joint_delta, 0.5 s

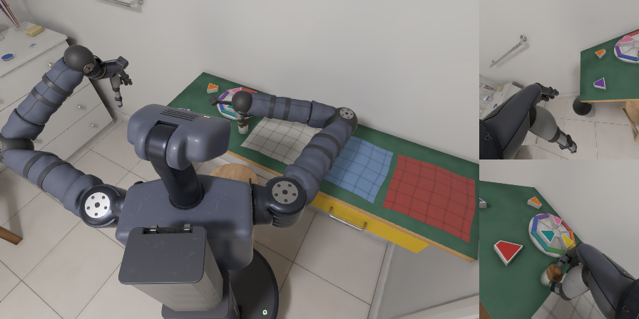R joints 92 41 -83 121 57 -93 88, 511 -123 891, 2 4 -100, 99 -17 1, 17, tips 16 25 124, 16 69 125, 7 45 66, -10 41 58, -22 40 52. L joints 113 63 -76 110 84 -93 46, 500 286 1063, 0 0 -100, -100 0 0, 96, tips 15 12 123, 21 -106 124, 4 -106 125, -13 -107 122, -28 -104 102. Torso joints 538. Base. Camera -246 -140 1643, 60 3 -80, -1 -100 -5

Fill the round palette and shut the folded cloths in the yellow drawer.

R498499498499499500500509t498494501i499505501m500499507r500500507l501499506 B500500500
